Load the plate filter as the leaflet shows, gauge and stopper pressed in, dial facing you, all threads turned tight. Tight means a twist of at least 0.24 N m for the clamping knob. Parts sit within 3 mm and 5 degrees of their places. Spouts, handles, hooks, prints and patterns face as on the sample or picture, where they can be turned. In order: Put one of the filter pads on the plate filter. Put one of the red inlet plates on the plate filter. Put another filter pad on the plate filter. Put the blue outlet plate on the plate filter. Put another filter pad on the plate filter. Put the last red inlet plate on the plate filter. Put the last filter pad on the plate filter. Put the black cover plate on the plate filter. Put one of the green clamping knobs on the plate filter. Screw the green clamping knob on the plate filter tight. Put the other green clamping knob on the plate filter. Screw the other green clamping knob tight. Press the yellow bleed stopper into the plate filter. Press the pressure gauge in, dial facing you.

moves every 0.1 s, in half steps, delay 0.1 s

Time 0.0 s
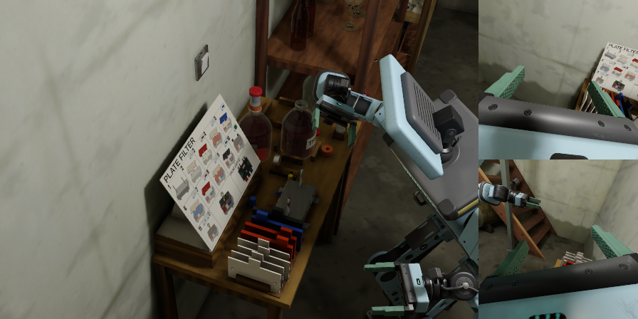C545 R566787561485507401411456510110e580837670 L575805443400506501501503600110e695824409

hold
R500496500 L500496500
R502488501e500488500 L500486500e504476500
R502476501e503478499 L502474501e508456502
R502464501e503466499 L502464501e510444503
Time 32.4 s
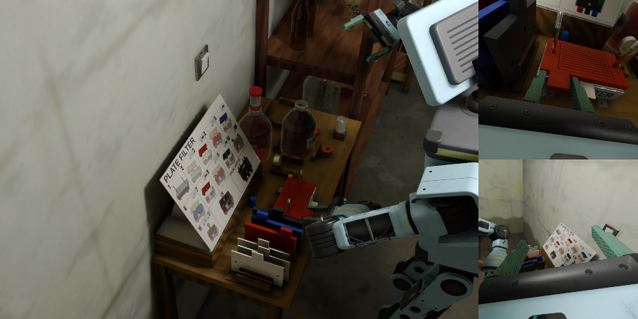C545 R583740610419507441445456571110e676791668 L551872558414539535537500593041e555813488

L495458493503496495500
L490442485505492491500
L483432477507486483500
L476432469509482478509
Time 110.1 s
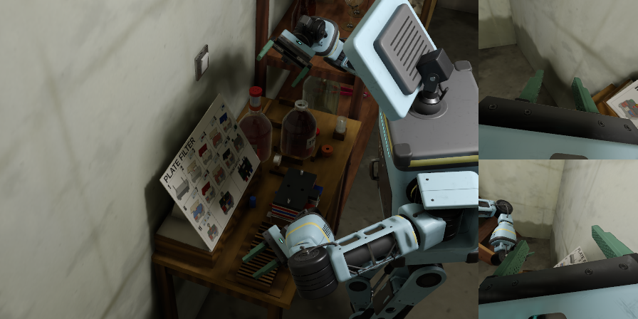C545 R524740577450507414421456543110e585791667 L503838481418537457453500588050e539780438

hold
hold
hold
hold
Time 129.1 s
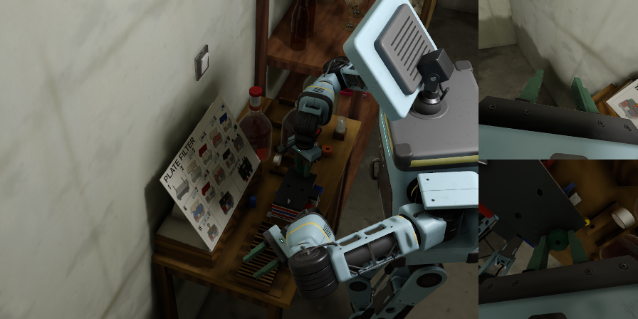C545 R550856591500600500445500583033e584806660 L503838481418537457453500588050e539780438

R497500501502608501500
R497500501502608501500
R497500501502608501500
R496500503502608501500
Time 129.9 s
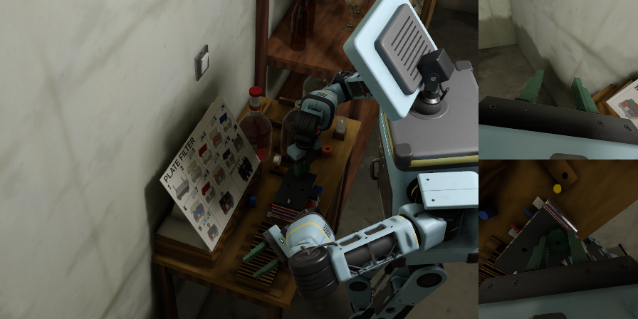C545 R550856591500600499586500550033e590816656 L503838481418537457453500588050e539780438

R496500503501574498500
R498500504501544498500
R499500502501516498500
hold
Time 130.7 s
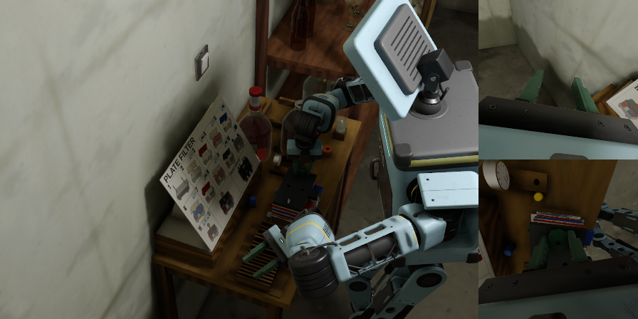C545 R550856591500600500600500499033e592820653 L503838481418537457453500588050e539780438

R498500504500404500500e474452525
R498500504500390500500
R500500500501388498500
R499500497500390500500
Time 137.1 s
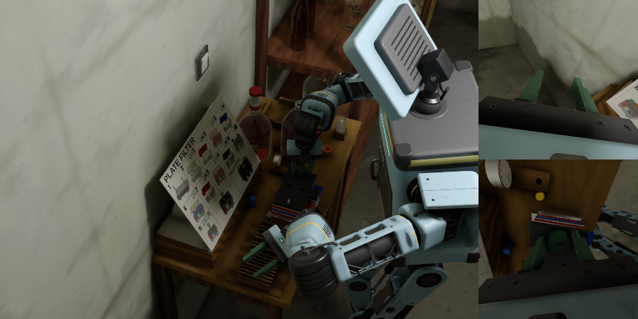C545 R549856591499600500600501504045e590816655 L503838481418537457453500588050e539780438

R500500500500394500500
R502500501500392500500
R500500500498390499500
R500500500498392499500
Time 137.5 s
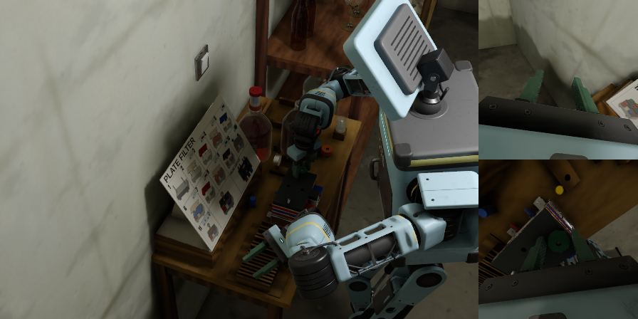C545 R549856591500600500571500571045e587811658 L503838481418537457453500588050e539780438

R500500500500392500500
R500500500500392500500
R500500500498390499500
R501500503498392499500
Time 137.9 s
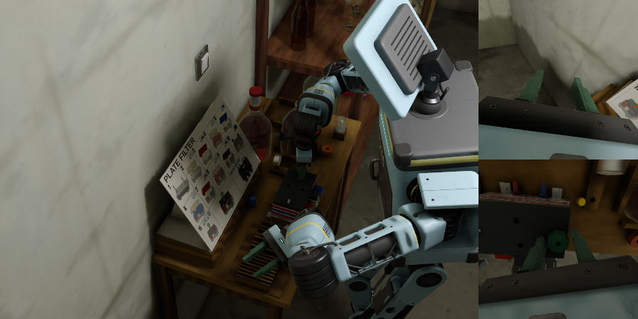C545 R549856591500600500497500600045e585807659 L503838481418537457453500588050e539780438

R500500500499390502500
R500500500499392502500e487476507
R500498500500390500500
R500498500500390500500
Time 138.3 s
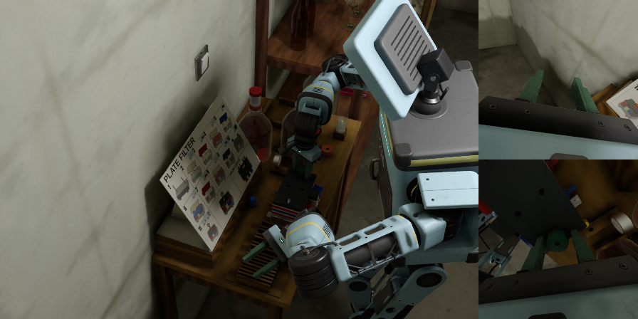C545 R549856591500600500425500566045e583802661 L503838481418537457453500588050e539780438

R500500500498392499500
R499500502498392499500
R500500500500392500500
R500500500500390500500
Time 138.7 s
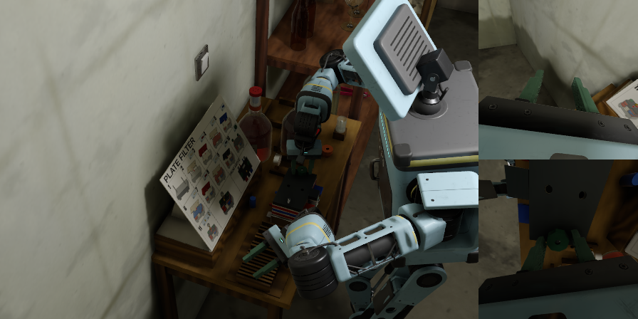C545 R549856591500600500401500490045e581799662 L503838481418537457453500588050e539780438

R500500500500390500500
R500500500500392500500
R500500500498392499500
R500500500498390499500
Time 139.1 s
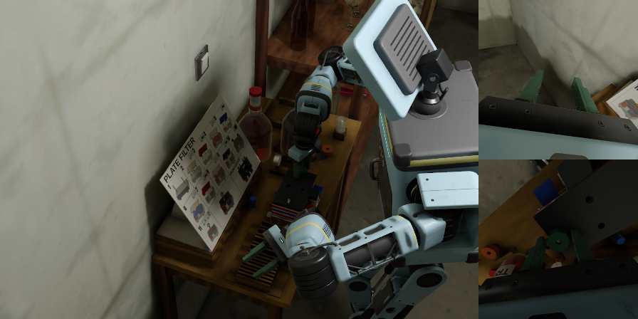C545 R549856591500600500440500420045e579796662 L503838481418537457453500588050e539780438

R500500500500392500500e490480502
R500500500500398500500
R500498500500430500500
R500500500500472500484
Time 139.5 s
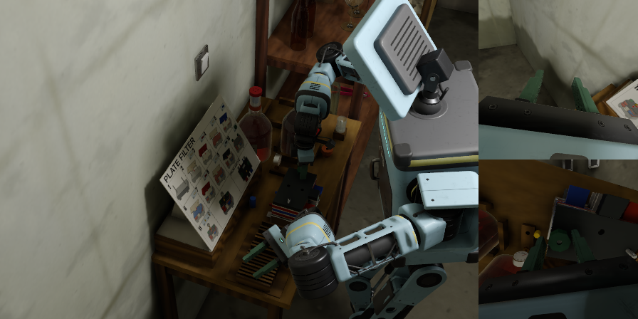C545 R549856591500600500516500401045e577792662 L503838481418537457453500588050e539780438

R500500500500518500500
R500500500500556500500
R498500504500584500500
R498500504502602501500
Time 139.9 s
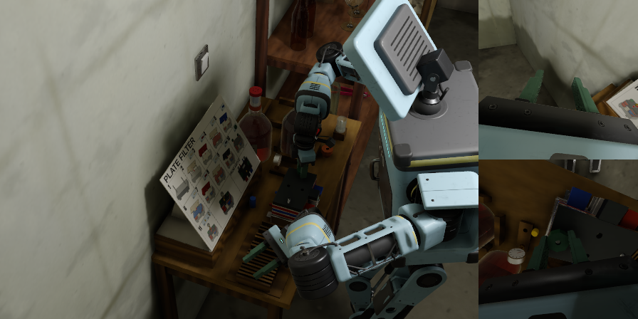C545 R549856591500600499510499401033e578793662 L503838481418537457453500588050e539780438

R499500502503610499495
R499500502501610498500
R499500502501610498500e505510498
R499500502501610498500
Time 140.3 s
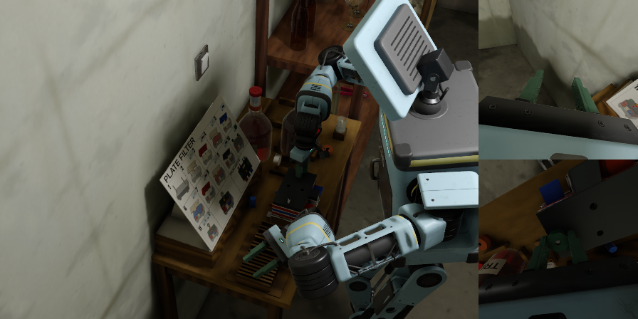C545 R549856591500600499437499422033e580796662 L503838481418537457453500588050e539780438

R499500502501608498500
R499500502501610498500
R499500502501610498500
R499500502501608498500
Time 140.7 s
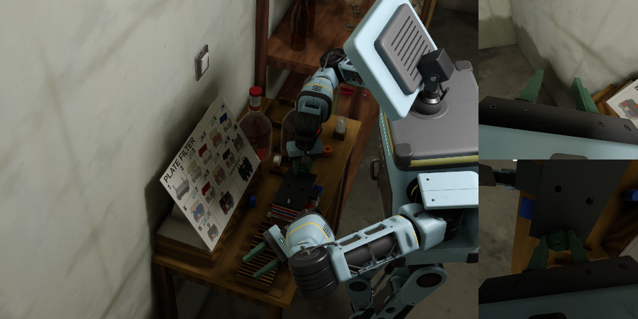C545 R550856591499600499400499493033e581799662 L503838481418537457453500588050e539780438

R499500502501610498500
R497500501501608498500e505514496
R497500501501608498500
R497500501501610498500
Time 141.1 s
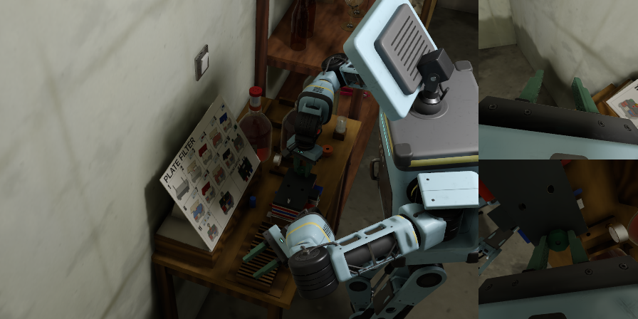C545 R550856591500600500426500568033e583803661 L503838481418537457453500588050e539780438

R497500501500610500500
R497500501500610500500
R497500501500608500500
R497500501500608500500e508516493
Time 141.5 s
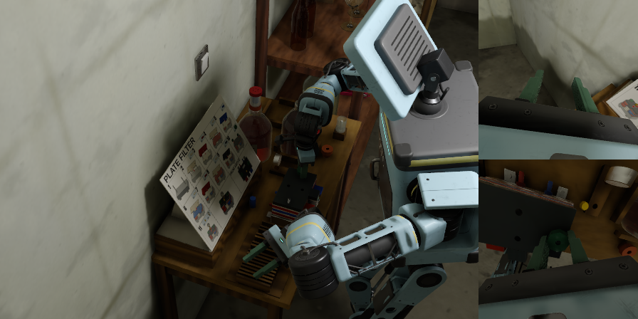C545 R550856591500600500499500600033e585807659 L503838481418537457453500588050e539780438

R497500501500610500500
R497500501501610498500
R496500503501610498500
R496500503501606498500
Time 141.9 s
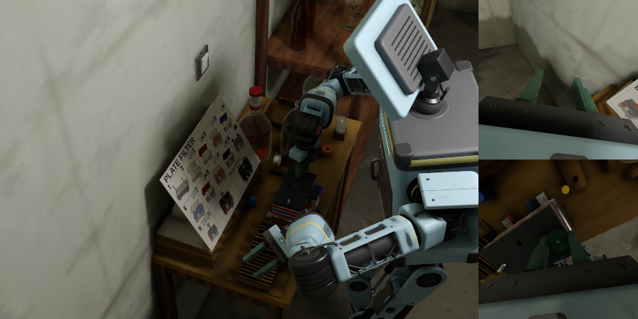C545 R550856591500600499572501569033e587811658 L503838481418537457453500588050e539780438

R496500503503592499500
R499500502501574498500
R499500502501544498500
hold
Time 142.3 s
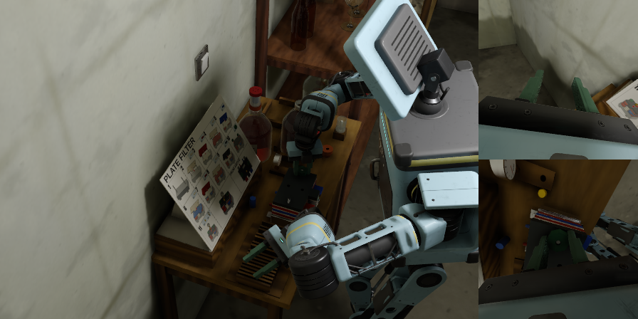C545 R550856591500600499600500508033e590816655 L503838481418537457453500588050e539780438

hold
R499500502501486498512
R499500502501466498500
R499500502500434500500
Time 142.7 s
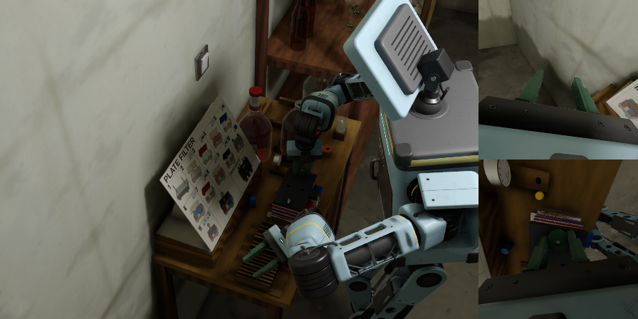C545 R550856591500600500600500505037e590817655 L503838481418537457453500588050e539780438

R500500500500406500500
R500500500500392500500
R500500500500390500500
R500500500500390500500
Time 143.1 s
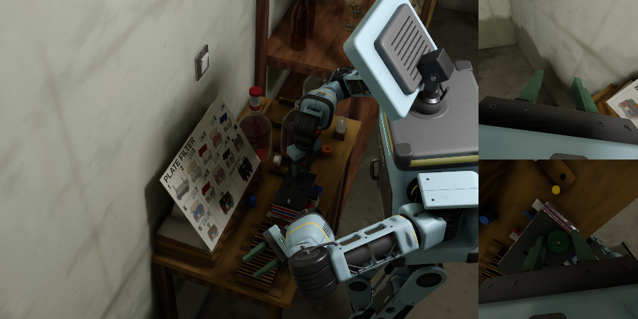C545 R549856591500600500578500563045e588812657 L503838481418537457453500588050e539780438

R500500500498390499500
R500500500498390499500e485472510
R500500500500390500500
R499500502500390500500
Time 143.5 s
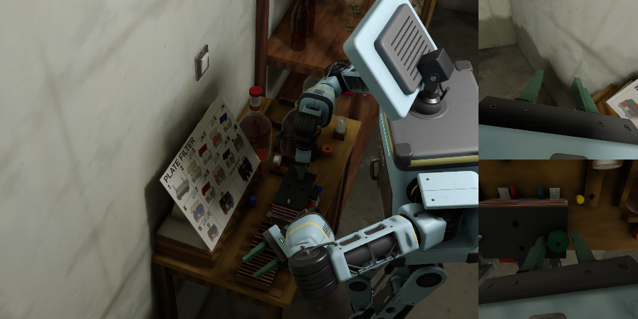C545 R549857591500600500505500600045e585807659 L503838481418537457453500588050e539780438

R500500500500390500500
R502500501498390499500
R500500500498390499500
R500500500500392500500
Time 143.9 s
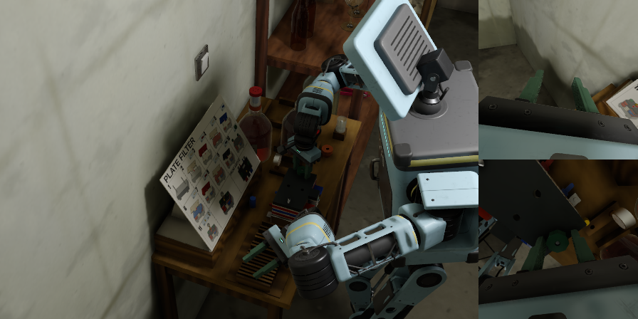C545 R550857591500600500429500571045e583803661 L503838481418537457453500588050e539780438

R500500500500390500500
R500498500498390499500
R500498500498390499500
R500500500499390502500
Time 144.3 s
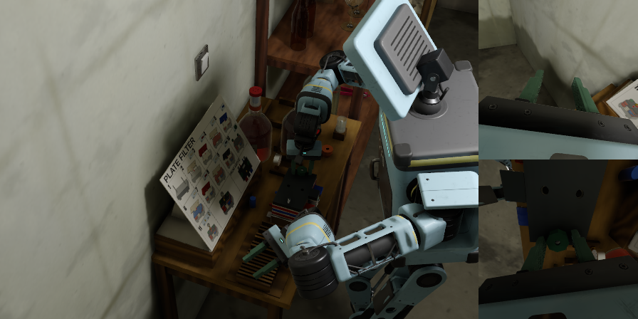C545 R549856591500600500400500496045e581799661 L503838481418537457453500588050e539780438

R499500502499390502500e491478504
R500500500500390500500
R500500500500390500500
R500500500498390499500
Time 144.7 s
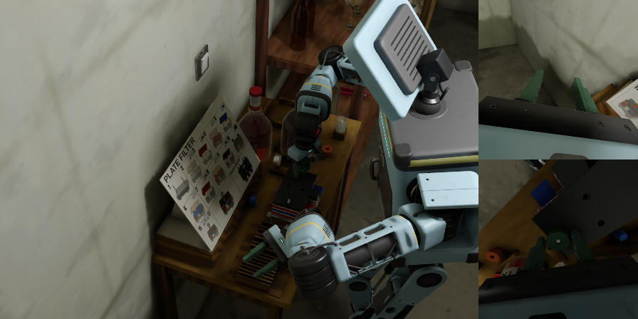C545 R549856591500600500435500424045e579795662 L503838481418537457453500588050e539780438

R500500500501390498500
R500500500500390500500
R500500500500390500500
R500500500500390500500
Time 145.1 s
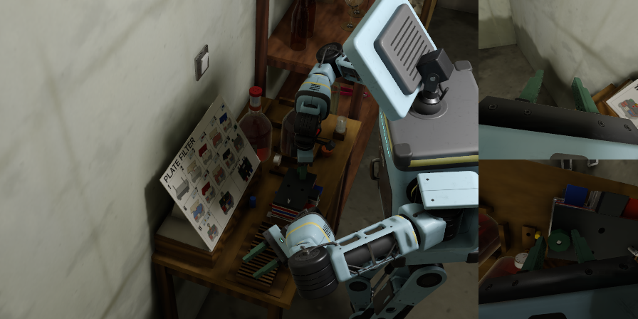C545 R549857591500600500513500401045e578793662 L503838481418537457453500588050e539780438

R500500500500396500500
R500500500500432500500
R500500500500472500482
R500500500500516500500e500494500
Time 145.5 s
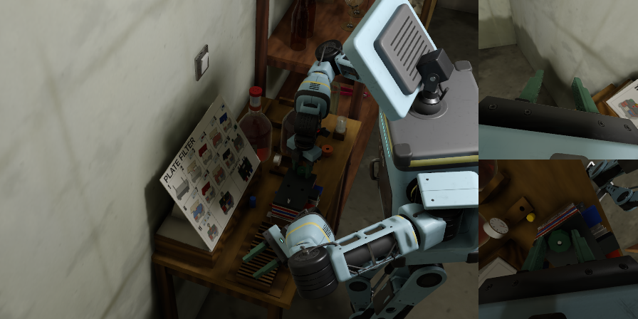C545 R549857591500600500574500432045e577790662 L503838481418537457453500588050e539780438

R500500500500552500500
R496500503500582500500
R496500503500598500500
R496500503502604501500
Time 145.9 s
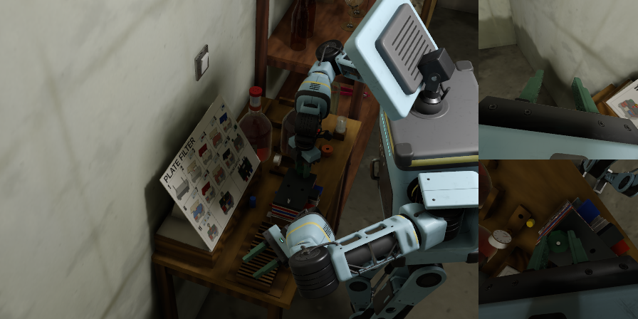C545 R550857591500600500549500413033e577791662 L503838481418537457453500588050e539780438

R496500503502606501490
R496500503502606501500
R496500503503606499500
R496500503503606499500e503510499
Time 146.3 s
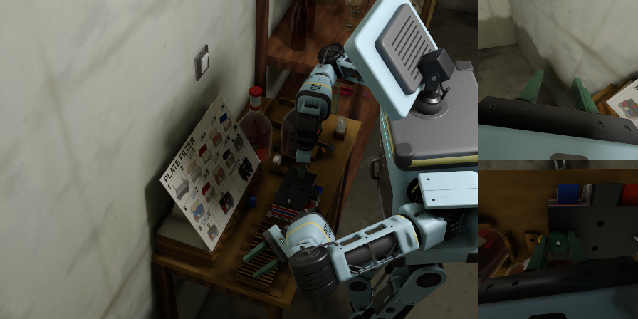C545 R550857591500600499474499404032e579794662 L503838481418537457453500588050e539780438

R496500503503606499500
R498500504501606498500
R498500504501606498500
R498500504501606498500
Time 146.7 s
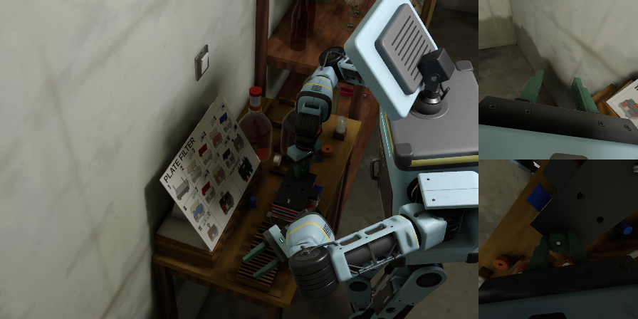C545 R550857591499600499414499450032e580797662 L503838481418537457453500588050e539780438

R498500504501606498500
R498500504501606498500
R498500504501606498500e504510497
R498500504501608498500
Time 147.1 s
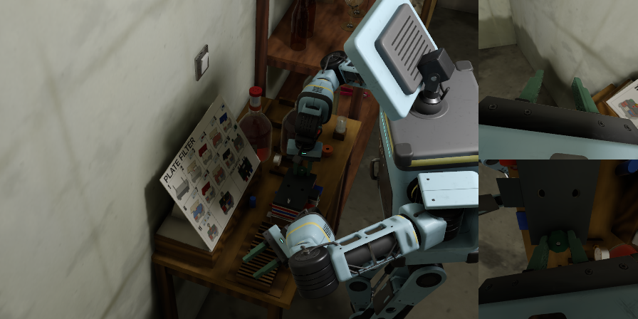C545 R549857591499600500403499525032e582801661 L503838481418537457453500588050e539780438

R500500504501608498500
R500500504499606497500
R501500503499606497500
R501500503499604497500
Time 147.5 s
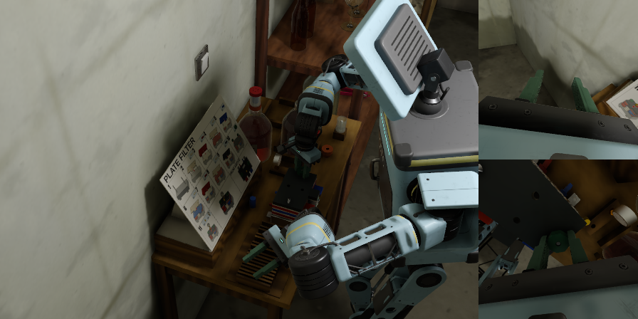C545 R549857591499600500450499586032e584804660 L503838481418537457453500588050e539780438

R501500503499606497500
R499500502499606497500
R499500502498604499500
R500500500498604499500e509516496
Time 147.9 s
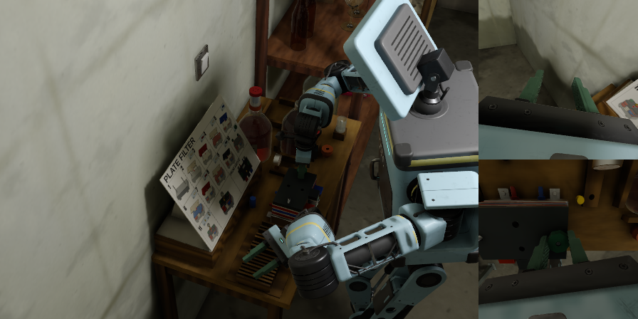C545 R549857591499600500525500597032e586809659 L503838481418537457453500588050e539780438

R500500500498604499500
R500500500498604499500
R500500500498600499500
R500500500500588500500
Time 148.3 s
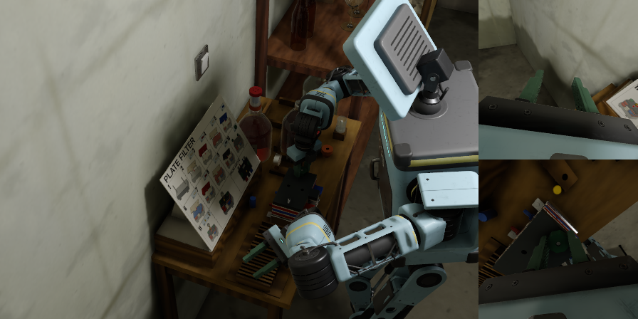C545 R549857591500600500586500550032e588813657 L503838481418537457453500588050e539780438

R498500499500570500500
R498500499500542500500
hold
hold
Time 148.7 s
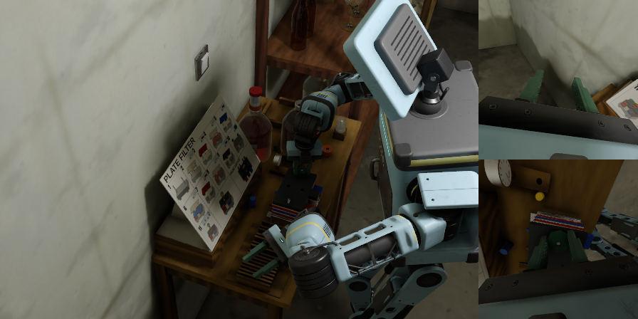C545 R550857591500600500600500503032e590817655 L503838481418537457453500588050e539780438

R498500499500496500513
R498500499500484500500
R500500500500450500500
R500500500498418499500
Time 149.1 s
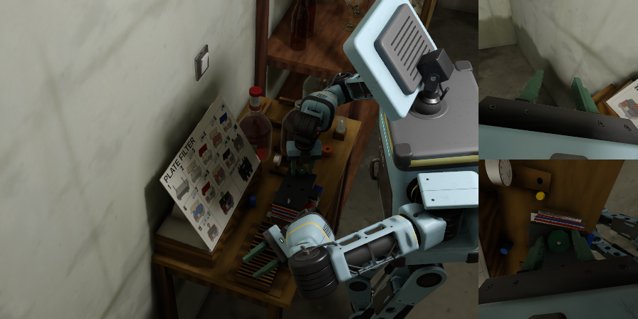C545 R549857591500600500600500507045e590816655 L503838481418537457453500588050e539780438

R500500500498402499500
R502500501500400500500
R500500500500400500500
R500500500500400500500
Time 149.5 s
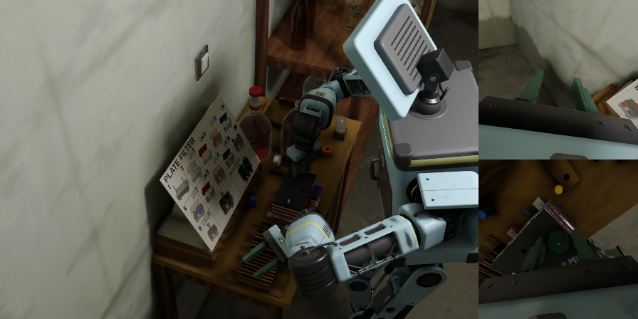C545 R549857591500600500573500568045e587812658 L503838481418537457453500588050e539780438

R500500500500400500500
R500498500498400499500e488474510
R500500500498402499500
R499500502500400500500
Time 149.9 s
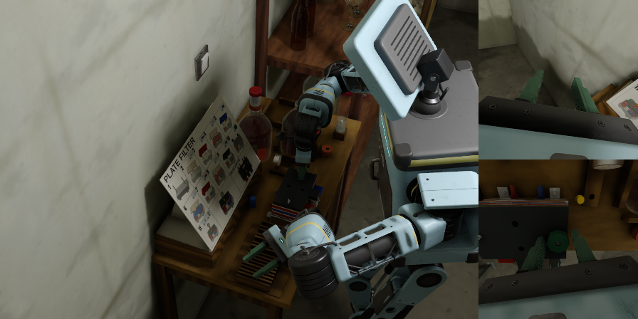C545 R549857591500600500506500600045e585807659 L503838481418537457453500588050e539780438

R502500501500400500500
R500500500498406499500
R500500500498436499500
R500500500500472500481
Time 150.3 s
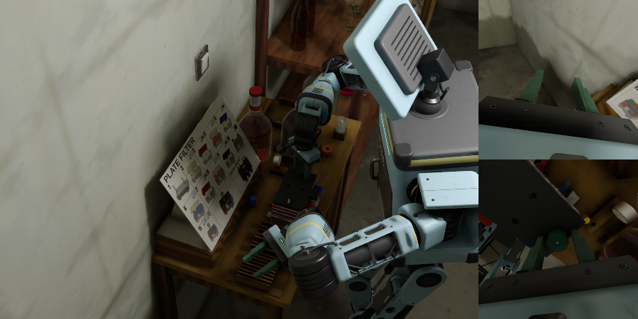C545 R549857591500600500437500578045e583803660 L503838481418537457453500588050e539780438

R500500500500510500500
R500500500500538500500
R497500501500560500500
R497500501502574501500
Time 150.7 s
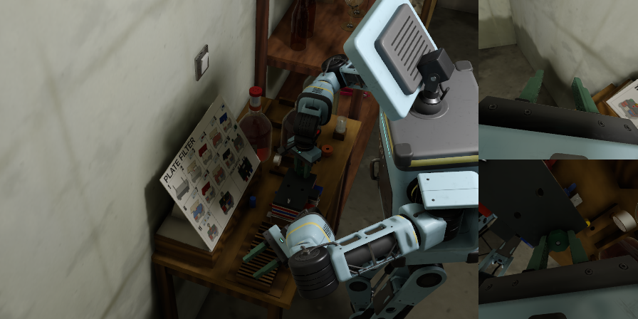C545 R550857591501600500437500578033e583803660 L503838481418537457453500588050e539780438

R497500501502580501500
R497500501502578501490e505508498
R497500501502570501500
R497500501502560501500
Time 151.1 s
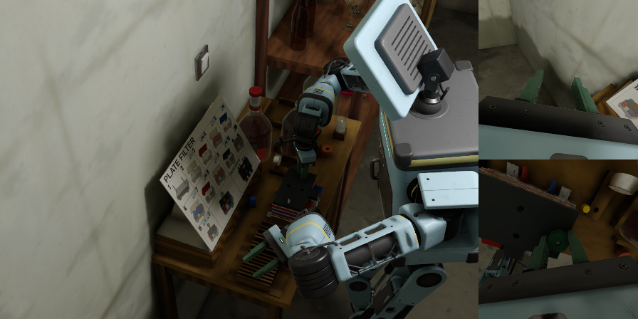C545 R550857591500600499486501599033e585806660 L503838481418537457453500588050e539780438

R497500501502558501500
R497500501502560501500
R497500501502560501500
R497500501502556501500
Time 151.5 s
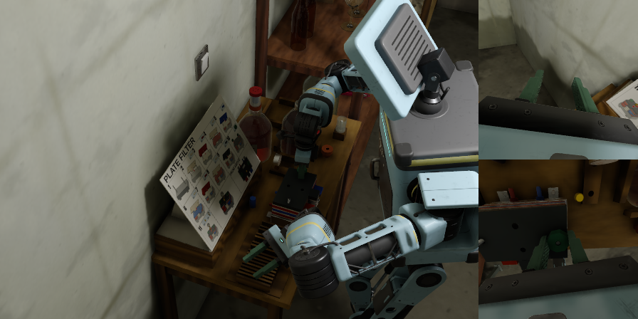C545 R550857591500600499527501596033e586808659 L503838481418537457453500588050e539780438

R496500503502538501500
hold
hold
R497500501500506500518
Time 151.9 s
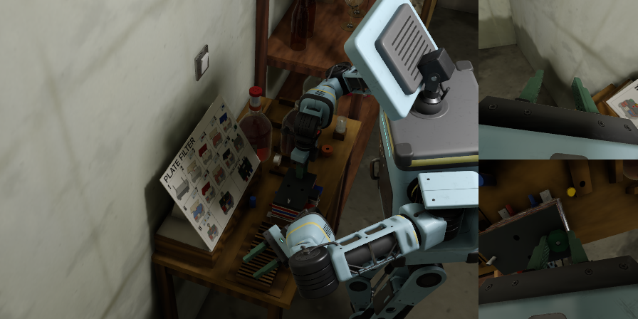C545 R550857591500600500550500587033e587810658 L503838481418537457453500588050e539780438

hold
hold
R502502501
R502500501
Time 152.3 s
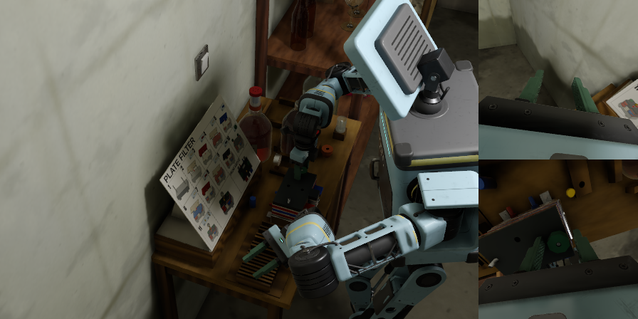C545 R549857591500600500552500586051e587810658 L503838481418537457453500588050e539780438

R499488502
R497474505501498498500
R492460520501492498500
R484452539502486496500
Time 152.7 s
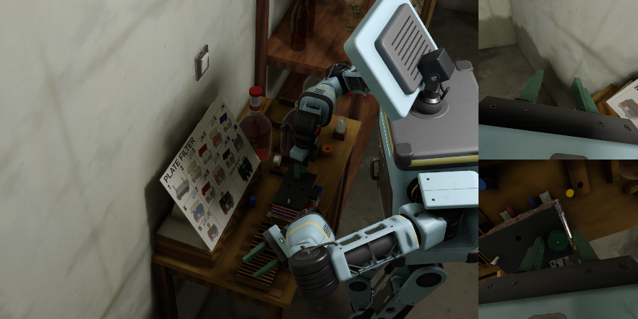C545 R549854592500600500552500586051e586809659 L503838481418537457453500588050e539780438

R475448561505480496500
R466448577505476496500
R464448585503474495500
R465450588502472492500
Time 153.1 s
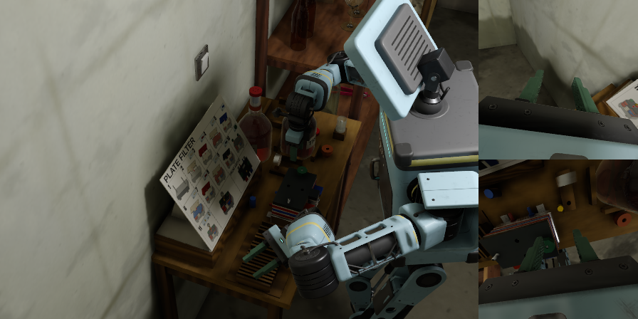C545 R544843604503600502539497592051e587799665 L503838481418537457453500588050e539780438

R466454591502472492500
R469458594504472493500
R471464598504472493500
R476472602503474490500
